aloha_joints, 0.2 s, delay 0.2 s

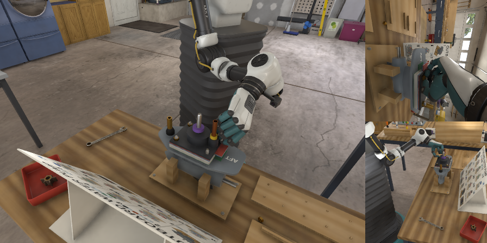R joints 16 -4 84 -57 -80 11, 461 -356 199, -32 -64 -70, 89 -45 0, 1, tips 17 34 106, 21 58 107, 7 44 69, -10 40 60, -21 40 54. Torso joints 450. Base. Camera 781 -631 562, -70 38 -61, 47 89 1
[0.281, -0.068, 1.470, -0.989, -1.401, 0.193, 0.01, 0.017, 0.034, 0.106, 0.021, 0.058, 0.107, 0.007, 0.044, 0.069, -0.010, 0.040, 0.060, -0.021, 0.040, 0.054, 0.450, 0.000, 0.000, 0.000]

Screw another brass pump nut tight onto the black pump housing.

[0.095, -0.009, 1.740, -0.706, -1.124, -0.204, 0.07, 0.017, 0.032, 0.106, 0.018, 0.063, 0.107, 0.007, 0.044, 0.071, -0.010, 0.040, 0.062, -0.021, 0.040, 0.056, 0.450, 0.000, 0.000, 0.000]
